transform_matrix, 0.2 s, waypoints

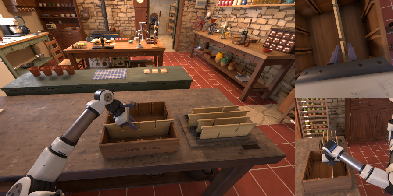R 694 -3 920, -2 -52 -86, -100 4 0, 22. Base. Camera 257 -12 1411, 80 -11 -59, -13 -99 0
matrix: -0.031 -0.999 -0.021 0.694 -0.855 0.037 -0.517 -0.003 0.517 0.002 -0.856 0.920; gripper: 0.022
base: 0.000 0.000 0.000

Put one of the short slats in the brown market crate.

matrix: -0.031 -0.999 -0.021 0.694 -0.855 0.038 -0.517 -0.003 0.517 0.002 -0.856 0.928
